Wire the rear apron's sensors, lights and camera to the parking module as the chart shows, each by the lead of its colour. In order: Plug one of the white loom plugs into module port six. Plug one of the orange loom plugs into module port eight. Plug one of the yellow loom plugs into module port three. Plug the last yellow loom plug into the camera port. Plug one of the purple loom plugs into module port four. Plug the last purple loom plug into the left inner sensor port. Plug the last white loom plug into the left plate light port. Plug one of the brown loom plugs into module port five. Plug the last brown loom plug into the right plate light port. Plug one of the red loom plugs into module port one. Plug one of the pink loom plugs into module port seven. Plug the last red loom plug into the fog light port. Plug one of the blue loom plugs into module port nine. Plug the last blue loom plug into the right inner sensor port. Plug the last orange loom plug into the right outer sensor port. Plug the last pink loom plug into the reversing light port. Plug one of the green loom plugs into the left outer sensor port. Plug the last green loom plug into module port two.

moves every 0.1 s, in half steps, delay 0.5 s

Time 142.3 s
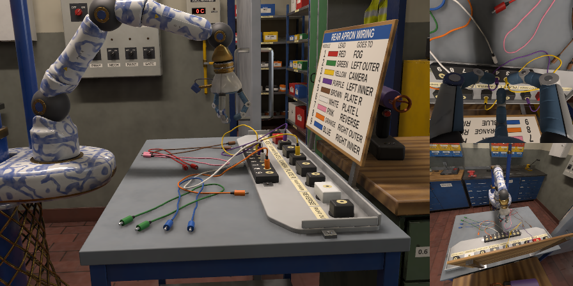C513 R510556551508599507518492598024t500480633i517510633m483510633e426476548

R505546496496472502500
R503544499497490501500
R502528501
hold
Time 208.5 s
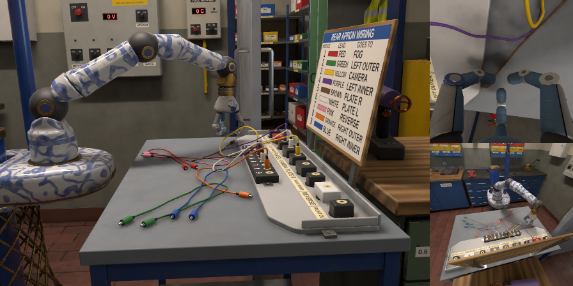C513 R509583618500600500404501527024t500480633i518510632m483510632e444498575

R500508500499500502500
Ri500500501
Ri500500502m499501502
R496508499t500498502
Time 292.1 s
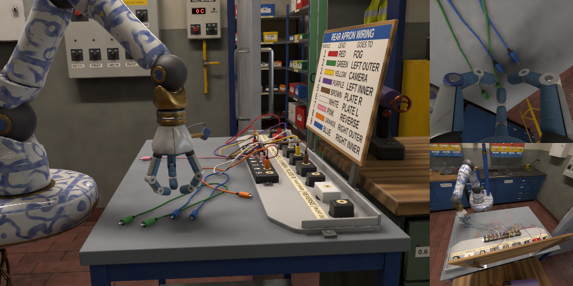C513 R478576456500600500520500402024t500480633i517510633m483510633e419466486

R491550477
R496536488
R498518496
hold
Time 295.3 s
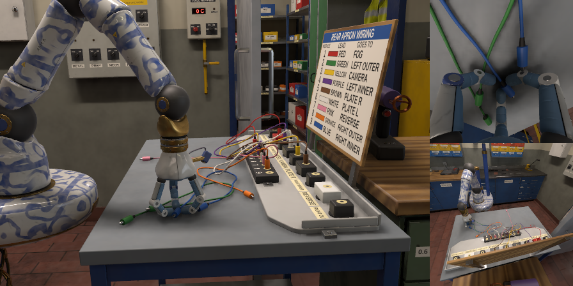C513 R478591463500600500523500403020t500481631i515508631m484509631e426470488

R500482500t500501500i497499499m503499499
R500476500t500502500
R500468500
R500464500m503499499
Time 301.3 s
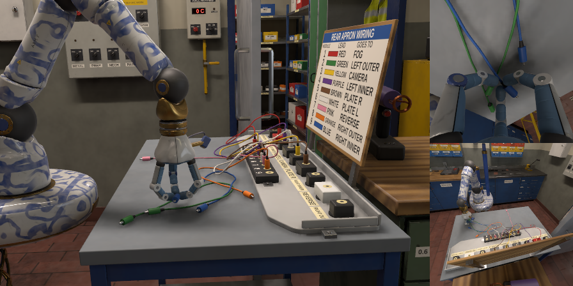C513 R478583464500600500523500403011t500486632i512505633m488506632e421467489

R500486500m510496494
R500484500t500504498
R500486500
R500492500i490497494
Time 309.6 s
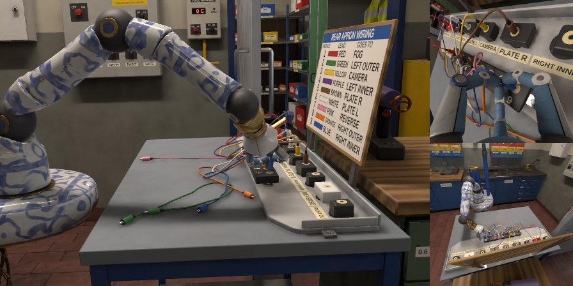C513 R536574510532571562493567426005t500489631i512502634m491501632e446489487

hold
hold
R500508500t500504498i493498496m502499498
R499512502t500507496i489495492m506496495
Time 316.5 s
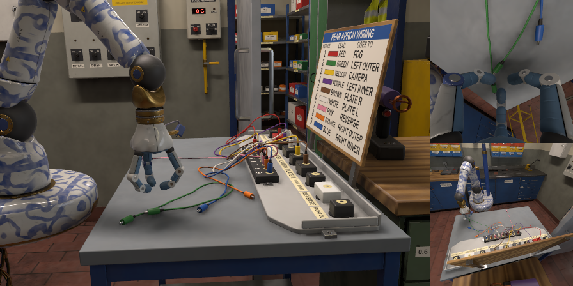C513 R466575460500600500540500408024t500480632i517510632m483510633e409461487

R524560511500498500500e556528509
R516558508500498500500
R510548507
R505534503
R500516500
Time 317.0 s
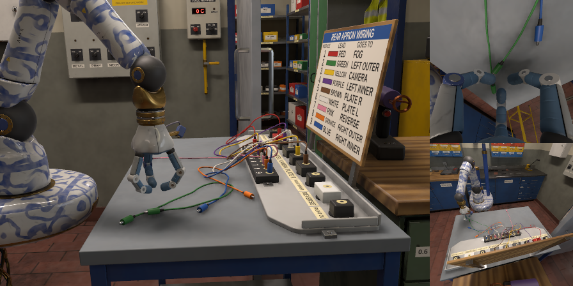C513 R468579461500600500541500409024t500480632i517510632m483510633e414464488

hold
R500506500
Rt500499501i501500501
hold
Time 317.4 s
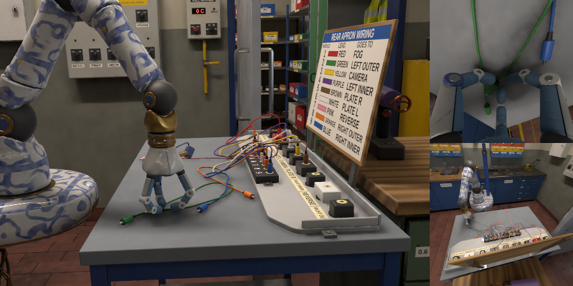C513 R472590463499600500542500409024t500480632i517510632m483510633e423468489

R500504500i501500502m499501502
R500502500t500501501i499499501m501500501
Rt500504501i497498501m503498501
Rm504498501
Rt500504500i496498500m504498500
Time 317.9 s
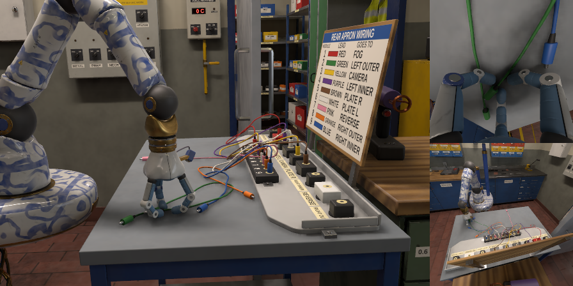C513 R472591463500600500542500409023t500480632i517510632m483510632e423468489

Rt500504500i496498500m504498500
Ri496498501m504498501
Rt500503501i497498501
Rt500504501i497498501m504498501
Rt500499500i496497500m504497500
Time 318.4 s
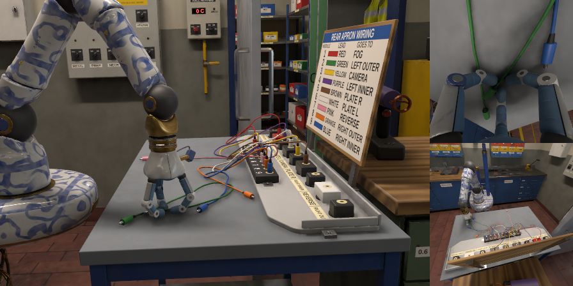C513 R472591463500600500542500409015t500485632i514508632m487508632e423468489

Ri496497500m499500500
Ri495497500m499500500
R497504501
Ri496498500
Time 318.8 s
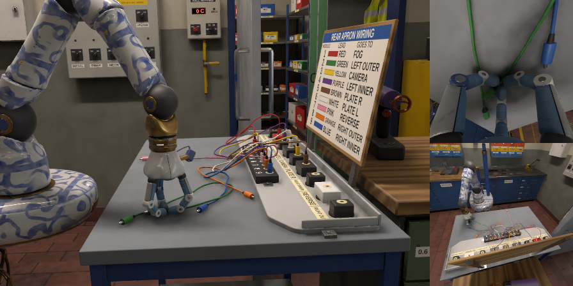C513 R472591463500600500542500409007t500488633i510506633m490506633e423468489

Ri496497500
hold
Ri496497500
Ri496498500
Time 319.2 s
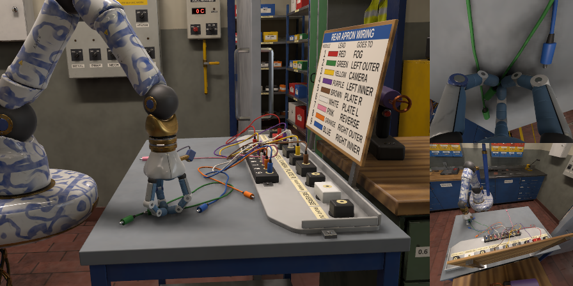C513 R472591463500600500542500409005t500486632i506504632m491505632e423468489

Rt500502499i498499498m502499498
Rt500504498i497498497m504498497
R497498501
R498490499t500503499
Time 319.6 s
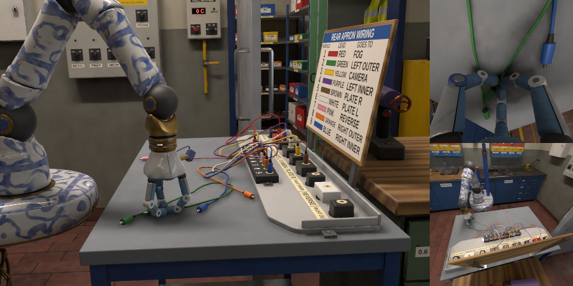C513 R472591463500600500542500409004t500486632i504502633m491505632e423468489

R500484500
R500476500t500502499i497498498m502498499
R500468500
R500464500
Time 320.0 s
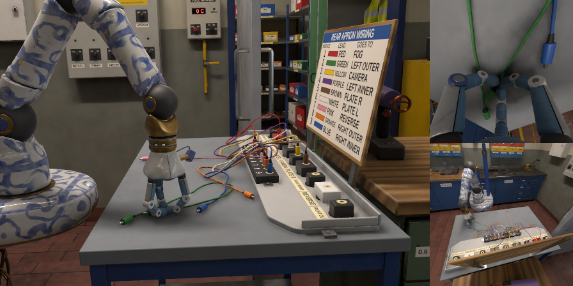C513 R472591463500600500542500409003t500487632i504502632m491505632e423468489

R500476500
hold
hold
hold
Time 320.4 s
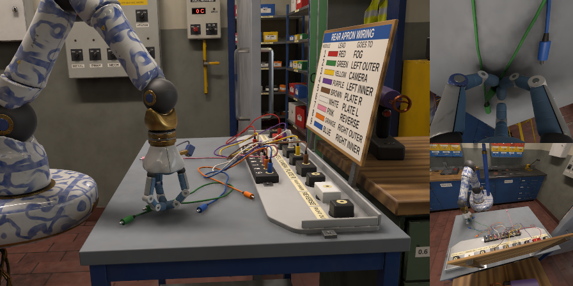C513 R472586463500600500541500409003t500487632i504503632m491505632e419466489

R507470490500498500500
R518442481500492500500
R533436466500476500500
R551448457500460500500
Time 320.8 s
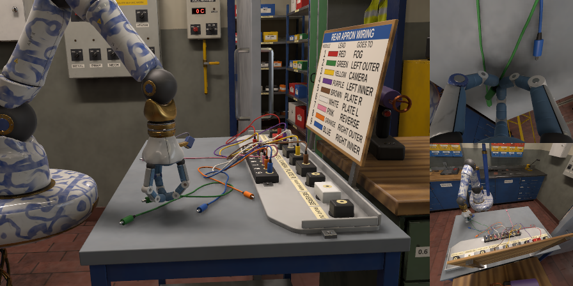C513 R472583463500600500542500409003t500487632i504503632m491505632e418465489

R568468447502442501500
R576490445502428501500
R579514448501426498500
R575534454499430497500m503498498
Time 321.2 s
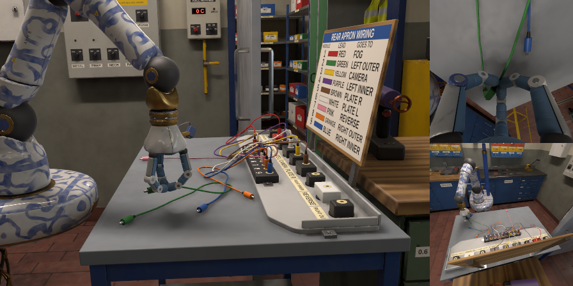C513 R475573459500600500549500413003t500487632i504503632m491505632e415464488

R562554470499440497500i496498497
R545568484501456498500
R528570498499476497500
R515562506499490497500
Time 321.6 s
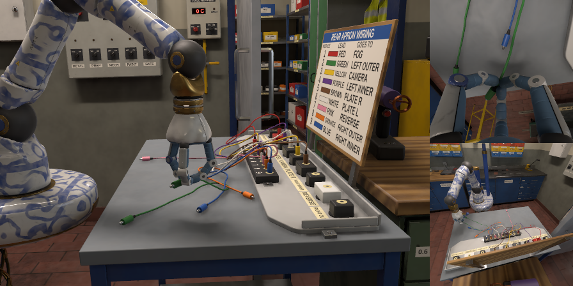C513 R491570447499600501584501446003t500487632i504503632m491505632e427471481

R506546509
R503530507
R501516506t500500499i501500499m500500499
Rt500495500i509505500m494503500
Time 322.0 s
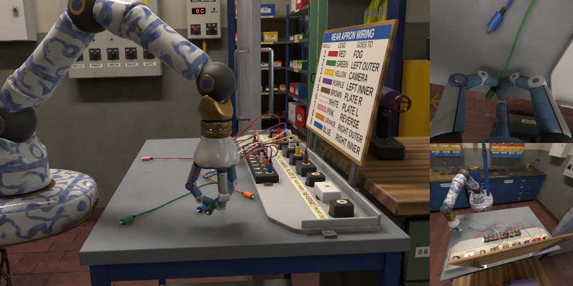C513 R501583443499600500597501477003t500487632i504503632m491505632e438482475

Rt500492500i514508500m490506500
Rt500492501i514508501m491505501
Rt500496501
Ri504502501
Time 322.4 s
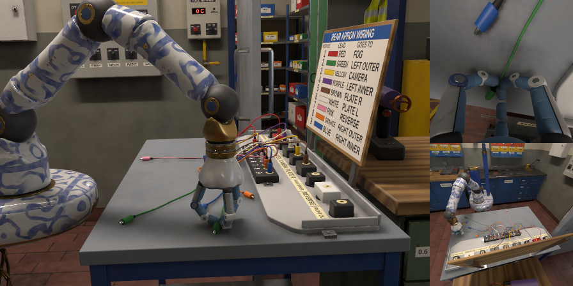C513 R503591444500600500598500479003t500486632i504503632m491505632e441485475

Rt500499500
R500498500
R500486500
R500476500
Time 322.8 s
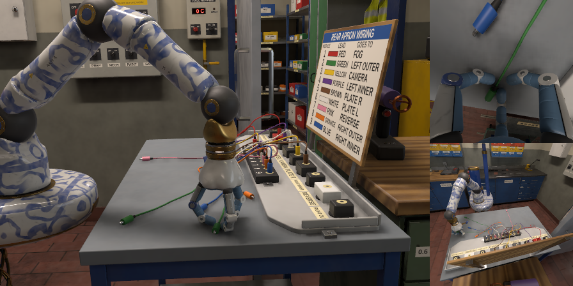C513 R503591444500600500598500479026t500478633i518511632m482510632e441485475

R500482500
R500494500
hold
hold
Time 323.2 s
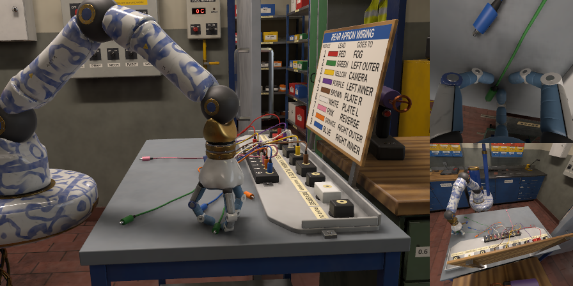C513 R503589445500600500598500479028t500478632i519511633m481511632e440484475

R497478505t500502500i498499499m501499500
R493456514500502500500t500503499i496497498m504498499
R483448532500512500500t500501500i499499499m501500500
R476454549499524502500t500503499i497498498m503498498
R469468559499530502500t500500501i501501501m499500501
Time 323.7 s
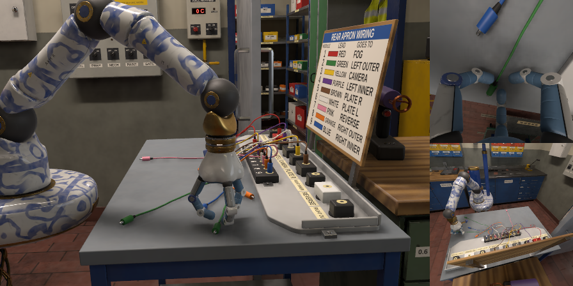C513 R503587445500600500598500479028t500478632i519511633m481511632e439483475

R469482559500528500500
R474494552500518500500
R480502540501510503500
R490502522
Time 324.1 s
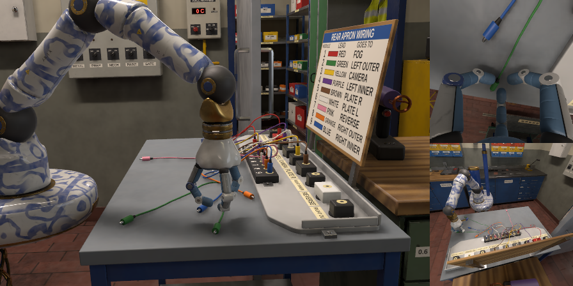C513 R500578449500600500596500472023t500480632i517509632m484510632e433476480

hold
hold
hold
R504524515501494498500
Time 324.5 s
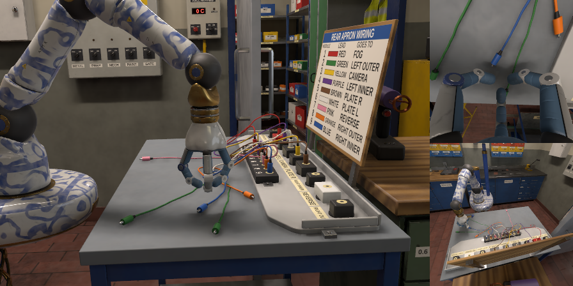C513 R494575462500600500590500457024t500480633i517510632m483509633e428471486

R508548527501488498500
R510560531498486499500
R508558524498488499500
R504546515501492498500
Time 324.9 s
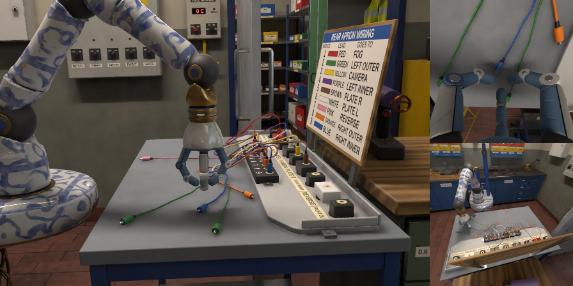C513 R493575463499600500590501455024t500480633i518510633m483509633e428471487

R503534507
R502518501
hold
Ri500500501m499501501
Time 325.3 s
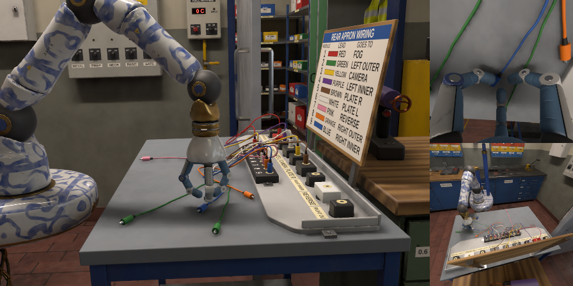C513 R495587469500600500593500464024t500480633i518510633m483509633e433475488

hold
hold
R500506500
R500504500t500502501i498499501m501500501
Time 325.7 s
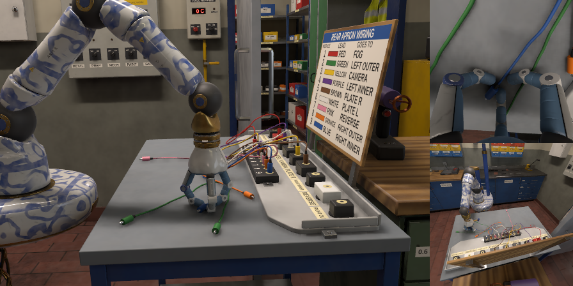C513 R496591470501600500594500465023t500480632i517510632m483509632e435477488

Rt500504501i496498501m504499501
hold
Rt500504501i496498501m504498501
Rt500504501i496498501m504498501
Rt500499501i496498501m501499501
Rt500497500i496498500m499501500
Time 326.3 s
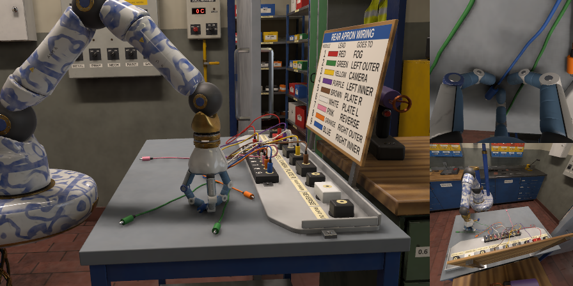C513 R496591470501600500594500465021t500482632i516509632m483509632e435477488

Ri496497500
Ri496498500
Ri497498501
Ri497498501
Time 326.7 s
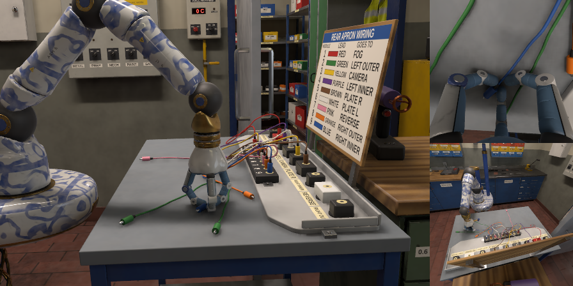C513 R496591470501600500594499465011t500486633i512507632m488507632e435477488

Ri497498501
Ri497498501
Ri497498501
Ri497498501
